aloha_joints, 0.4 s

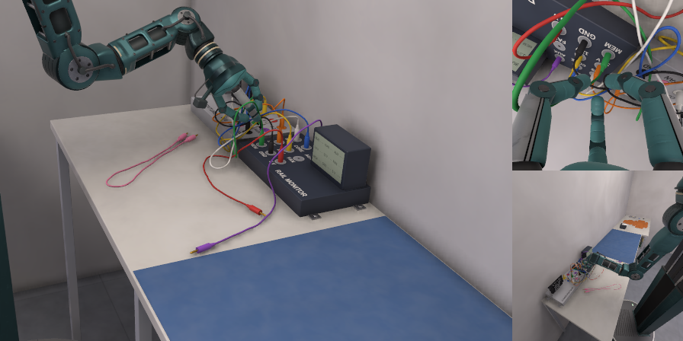R joints 13 9 99 -51 -87 -66, 500 -212 123, 51 -33 -80, 51 86 -3, 24, tips 0 -19 153, 17 10 153, -19 11 153. Torso joints 779. Base. Camera -589 -1072 677, 71 54 -45, 63 -77 6
[0.220, 0.151, 1.725, -0.883, -1.521, -1.149, 0.16, 0.000, -0.019, 0.153, 0.017, 0.010, 0.153, -0.019, 0.011, 0.153, 0.779, 0.000, 0.000, 0.000]

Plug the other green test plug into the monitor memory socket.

[0.290, -0.097, 1.969, -0.701, -1.420, -0.520, 0.12, 0.000, -0.015, 0.152, 0.014, 0.008, 0.153, -0.015, 0.009, 0.153, 0.779, 0.000, 0.000, 0.000]
